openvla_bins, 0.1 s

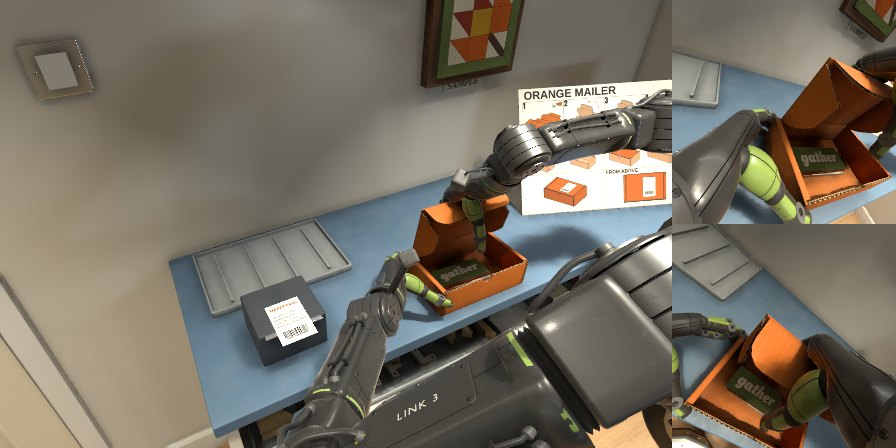R 239 19 833, 9 86 50, -45 -41 79, 93, tips 15 -5 124, 21 102 126, 4 104 125, -12 100 121, -28 104 103. L 175 107 839, 81 16 57, 43 50 -75, 96, tips 14 22 118, 21 -116 117, 5 -115 120, -13 -112 118, -28 -106 101. Base. Camera 620, -4 -81 -58

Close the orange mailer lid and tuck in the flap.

129 121 124 124 133 130 204 128 137 129 128 123 130 128 126 129 128 127 128 128 128 128 128 128 128 128 128 128 255 128 128 128 128 128 128 128 128 128 128 128 128 128 128 128 128 128 128
